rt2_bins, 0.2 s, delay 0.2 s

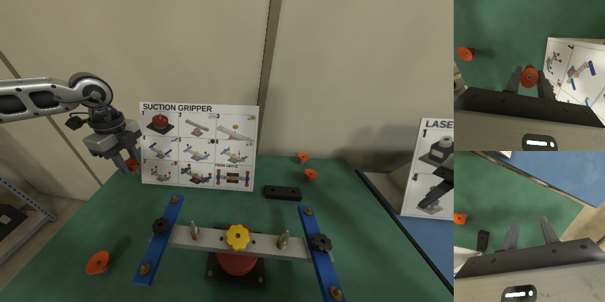R 330 -410 172, 0 -1 -100, -82 -57 1, 44. L 417 312 156, 0 0 -100, 98 -19 0, 31. Base. Head 5 38. Camera 126 8 454, 79 7 -61, 9 -100 0

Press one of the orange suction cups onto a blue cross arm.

0 128 128 128 128 128 128 154 114 97 139 128 128 128 191 128 128 128 128 128
